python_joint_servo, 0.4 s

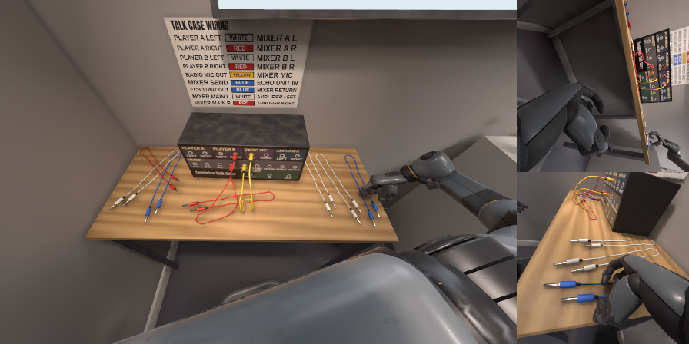R joints -8 72 -15 50 -55 81 89, 321 -567 820, -31 21 -93, 71 70 -7, 13, tips 18 26 108, 26 66 109, 6 44 75, -13 40 67. L joints -53 24 -25 74 -28 68 129, 85 146 736, 21 -96 19, -87 -9 49, 12, tips 17 -26 108, 26 -66 109, 6 -44 75, -13 -40 66. Torso joints 692. Base. Head -16 52. Camera 122 -21 1440, 59 -17 -79, -28 -96 0
right.servo_j([-0.148, 1.257, -0.261, 0.864, -0.952, 1.422, 1.558])
right.gripper.move(0.013)
right.move_thumb(0.018, 0.026, 0.108)
right.move_index(0.026, 0.066, 0.109)
right.move_middle(0.006, 0.044, 0.075)
right.move_ring(-0.013, 0.040, 0.067)
left.servo_j([-0.929, 0.414, -0.436, 1.292, -0.496, 1.179, 2.245])
left.gripper.move(0.012)
left.move_thumb(0.017, -0.026, 0.108)
left.move_index(0.026, -0.066, 0.109)
left.move_middle(0.006, -0.044, 0.075)
left.move_ring(-0.013, -0.040, 0.066)
torso.move(0.692)
base.move(0.000, 0.000, 0.000)
head.move(-0.286, 0.909)

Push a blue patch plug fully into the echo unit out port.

right.servo_j([-0.158, 1.244, -0.264, 0.863, -0.952, 1.407, 1.548])
right.move_thumb(0.017, 0.026, 0.108)
right.move_index(0.025, 0.067, 0.109)
left.move_ring(-0.013, -0.040, 0.067)
